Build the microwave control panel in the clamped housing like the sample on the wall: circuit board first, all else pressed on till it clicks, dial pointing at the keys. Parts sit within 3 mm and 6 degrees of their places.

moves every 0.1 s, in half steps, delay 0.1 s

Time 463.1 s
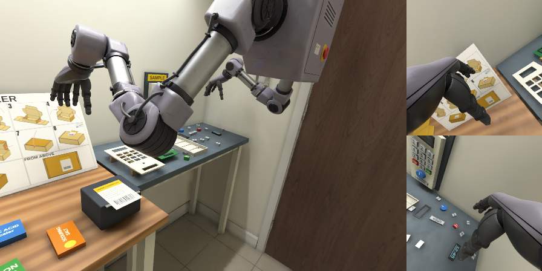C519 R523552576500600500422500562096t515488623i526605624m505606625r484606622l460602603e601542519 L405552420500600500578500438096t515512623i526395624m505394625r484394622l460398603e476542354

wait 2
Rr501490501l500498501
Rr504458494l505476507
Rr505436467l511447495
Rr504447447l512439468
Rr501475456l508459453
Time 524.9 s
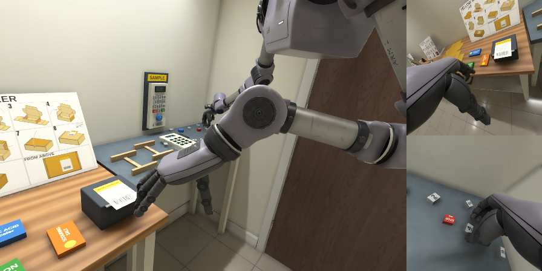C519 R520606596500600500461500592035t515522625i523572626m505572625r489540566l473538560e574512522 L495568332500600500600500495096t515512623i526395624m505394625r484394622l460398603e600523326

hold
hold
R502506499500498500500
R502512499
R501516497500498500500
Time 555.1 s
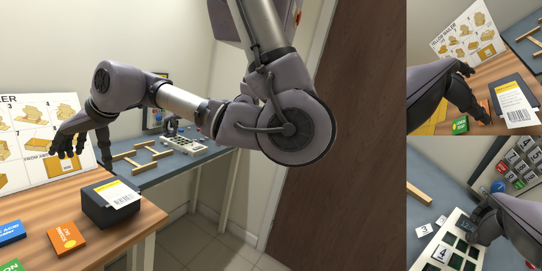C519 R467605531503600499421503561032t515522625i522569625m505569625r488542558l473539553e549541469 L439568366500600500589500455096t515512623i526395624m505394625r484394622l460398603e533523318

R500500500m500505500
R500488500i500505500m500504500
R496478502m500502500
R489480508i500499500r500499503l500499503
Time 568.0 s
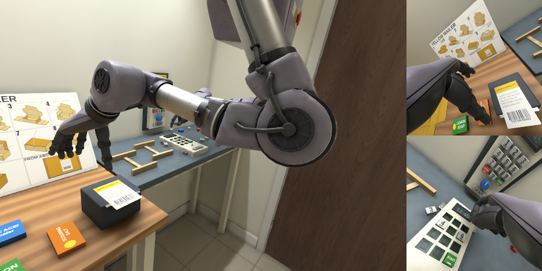C519 R482595528502600499417502555000t533578595i526610621m505540564r489538559l473537555e569538471 L439568366500600500589500455096t515512623i526395624m505394625r484394622l460398603e533523318

R488500468492430477500
R486504464494424476500
R487510466495430478500
R490518472497446481500
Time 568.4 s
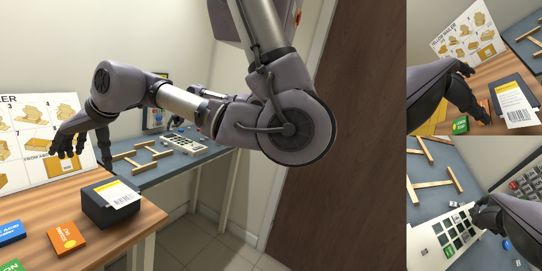C519 R480595522518598500402518510000t533578595i526610621m505540564r489538559l473537555e562538476 L439568366500600500589500455096t515512623i526395624m505394625r484394622l460398603e533523318

R494520480500462487500
R499518489499480494500
R501514497499494498500
R501508502
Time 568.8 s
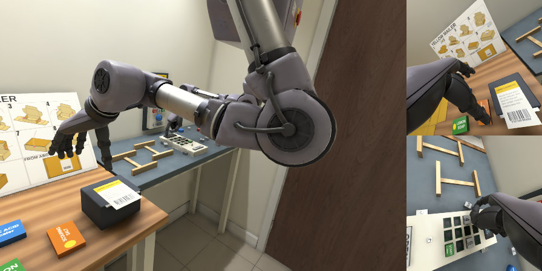C519 R479599517527596506406527480000t533578595i526610621m505540564r489538559l473537555e554540476 L439568366500600500589500455096t515512623i526395624m505394625r484394622l460398603e533523318

R498506501
hold
hold
hold
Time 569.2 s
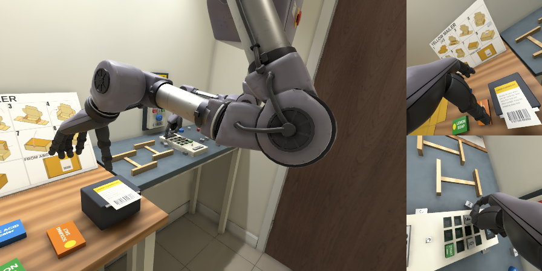C519 R479600518527596506406527481000t533578595i526610621m505540564r489538559l473537555e553540476 L439568366500600500589500455096t515512623i526395624m505394625r484394622l460398603e533523318

R501510488
R502520478
R502522478
R501516488
R500512496
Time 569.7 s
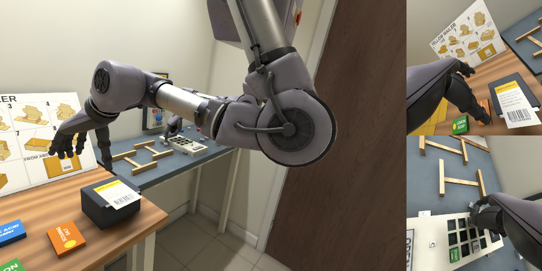C519 R479603514527596506406527481000t533578595i526610621m505540564r489538559l473537555e553540472 L439568366500600500589500455096t515512623i526395624m505394625r484394622l460398603e533523318

R501510497
R499506494
R500506487
R498506474
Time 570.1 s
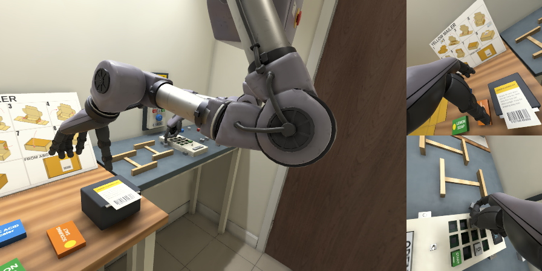C519 R479604513526596505406526481000t533578595i526609622m505540564r489538559l473537555e553541471 L439568366500600500589500455096t515512623i526395624m505394625r484394622l460398603e533523318

R497504463i500501499
R498504467
R500504478
R501502488
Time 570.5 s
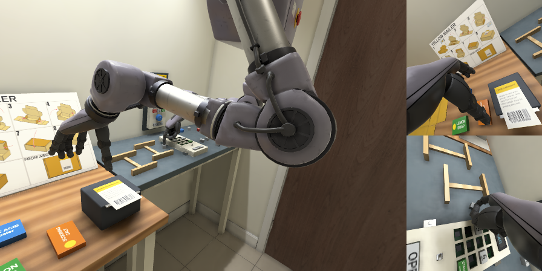C519 R478604507526596505405526481000t533578595i526610621m505540564r489538559l473537555e552541465 L439568366500600500589500455096t515512623i526395624m505394625r484394622l460398603e533523318

R502496495
R501478497i500499501
R500462500i500500501
R500472500
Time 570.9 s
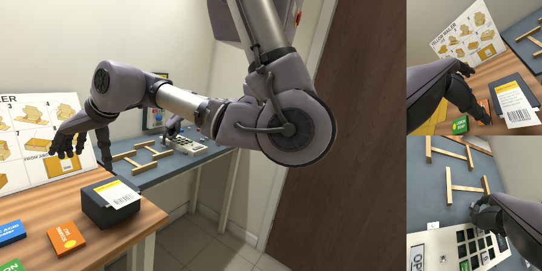C519 R478603506527596506406527481000t533578595i526610621m505540564r489538559l473537555e552541464 L439568366500600500589500455096t515512623i526395624m505394625r484394622l460398603e533523318

R500492500
R500502500
hold
hold
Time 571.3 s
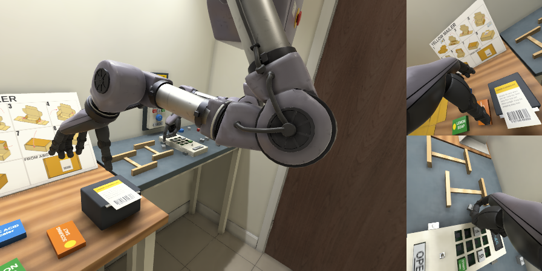C519 R478599506527596506406527481000t533578595i526611622m505540564r489538559l473537555e553541464 L439568366500600500589500455096t515512623i526395624m505394625r484394622l460398603e533523318

hold
Rt500498502i500499500
Rt499485515i500498501m500498512r500500501
Rt493453531i500497502m500510541r500501503l500500501
Rt488426528i500496502m500541557r500501504l500500503
Rt485426514m500565547r500501505l500501504
